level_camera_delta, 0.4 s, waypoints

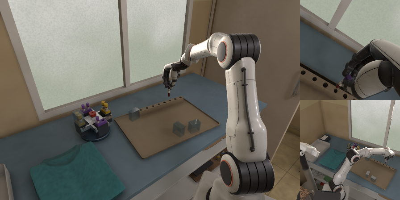R 129 552 1080, -4 100 6, -50 -7 86, 6, tips 22 54 176, 34 82 178, 9 80 178, -14 60 80, -31 59 72. Base. Camera 709, 1 52 85, 100 -1 0

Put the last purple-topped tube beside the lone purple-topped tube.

R430473442500500500494t501510497i499495498m500496498r499502499l501500500 B500500500
